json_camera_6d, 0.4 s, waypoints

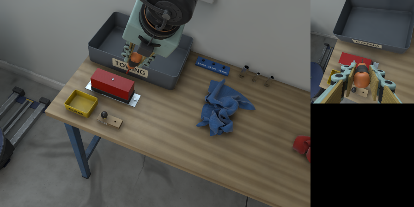R -60 -139 760, -29 17 94, 91 36 21, 32. Camera 825, 12 -57 -81
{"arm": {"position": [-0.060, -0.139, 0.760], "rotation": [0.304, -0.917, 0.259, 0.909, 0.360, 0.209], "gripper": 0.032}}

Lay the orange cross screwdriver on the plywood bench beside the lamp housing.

{"arm": {"position": [-0.023, -0.059, 0.767], "rotation": [0.401, -0.897, -0.187, 0.906, 0.358, 0.226], "gripper": 0.001}}
